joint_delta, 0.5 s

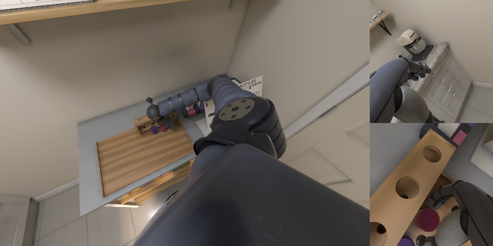R joints 48 55 -79 103 47 -87 168, 455 -328 49, 27 23 -93, -35 -88 -32, 54, tips 15 12 124, 23 81 126, 7 82 125, -10 40 66, -22 39 59. L joints 47 110 -46 141 45 -56 78, 429 419 391, 32 11 -94, -88 -32 -34, 96, tips 15 12 123, 21 -106 124, 4 -106 125, -13 -107 122, -28 -104 102. Torso joints 854. Base. Head -54 55. Camera 93 -58 704, 34 -46 -82, -81 -59 0

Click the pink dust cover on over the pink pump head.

R500500500500500500500474t500511500i500489500m500488500r500500500l500500500 B500500500 E500500
